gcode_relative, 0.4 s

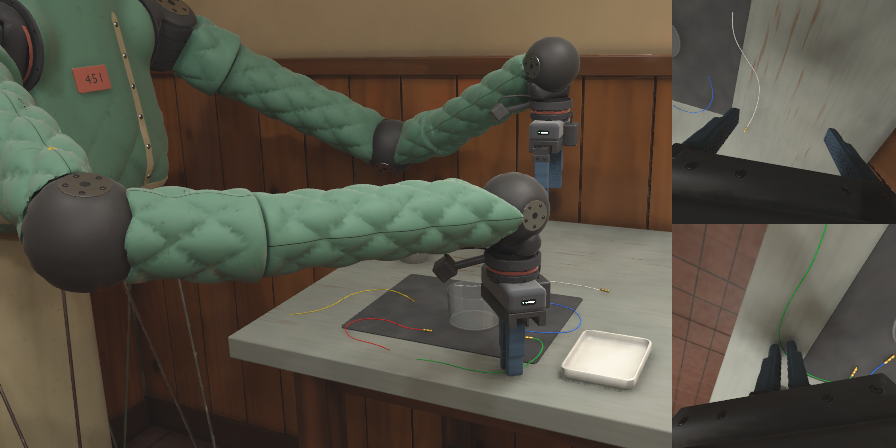R 872 -128 12, 0 0 -100, -54 84 0, 10. L 843 263 146, 0 0 -100, 0 100 0, 110. Camera 1086 -1061 487, -42 86 -28, 90 42 -6

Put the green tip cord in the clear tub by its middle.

T1 G91 G1 X-0.1 Y-0.4 Z-0.1 A0.0 B0.0 C0.0 S3.5
